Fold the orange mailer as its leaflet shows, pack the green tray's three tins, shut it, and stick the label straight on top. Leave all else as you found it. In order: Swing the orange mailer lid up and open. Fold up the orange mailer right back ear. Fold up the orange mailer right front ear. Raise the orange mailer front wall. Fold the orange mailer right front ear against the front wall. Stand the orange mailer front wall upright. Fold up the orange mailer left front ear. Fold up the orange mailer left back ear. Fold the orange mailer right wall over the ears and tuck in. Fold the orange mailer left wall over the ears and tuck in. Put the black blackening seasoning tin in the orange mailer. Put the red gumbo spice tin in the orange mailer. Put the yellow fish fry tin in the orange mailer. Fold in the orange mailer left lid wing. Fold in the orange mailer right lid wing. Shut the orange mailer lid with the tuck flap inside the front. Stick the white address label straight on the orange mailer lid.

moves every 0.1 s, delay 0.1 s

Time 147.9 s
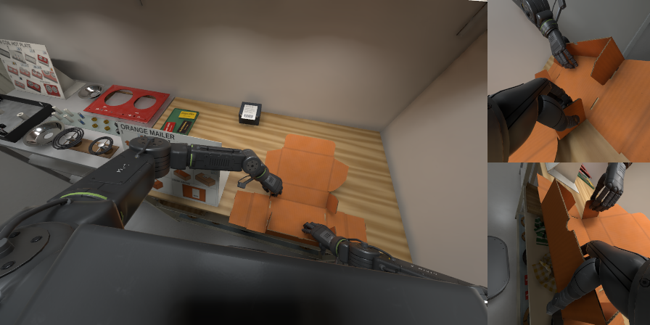C558 R567673269503600496448505585080t513488603i517586605m504589604r489582602l477582589e624578221 L529661313507599509412502548008t513473604i518452606m504452605r490452602l477449592e440589310 E508558

L502500495502496504500t500495500i500506500m500505500r500505500l500506500
L500502490503496503500t500495500m500505500r500505500l500505500
L498505485511497501500t500499499i500502499m500500499r500505500l500505500
L497507482519497499500t502482492i499511495m500503497r500505500l500505500
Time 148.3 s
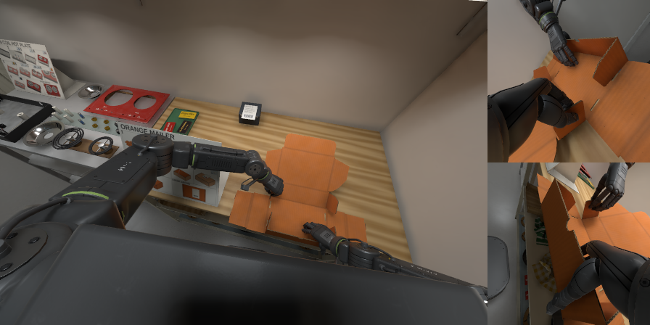C558 R567673269503600496448505585080t513488603i517586605m504589604r489582602l477582589e624578221 L530661311503599512410497545001t513470605i518456606m504457605r489457602l476455592e441589311 E508558

L498508481526497496500t505466480i498519489m500507495
L499509481529497494500t507459470i498525485m501511494
L499510483530497493500t506461472i497526484m501509495r502507496
L499511484530496493500i497527484m502510495r502508495l501501500
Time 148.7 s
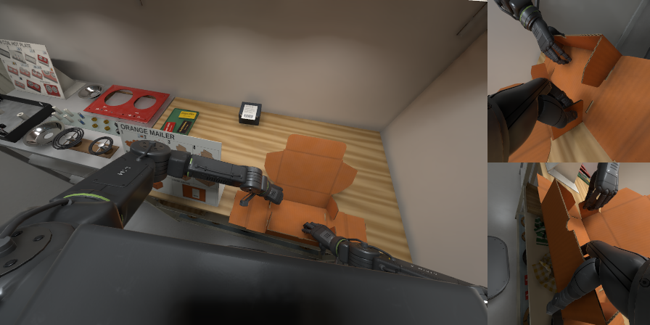C558 R567673269503600496448505585080t513488603i517586605m504589604r489582602l477582589e624578221 L529664305506591542409488539000t514466603i518456605m502458603r489461603l476459592e436597304 E508558

L499513486531495494500
L499514487530495494500r501506497
L498514489528496494500
L498514491523497495500e497526464
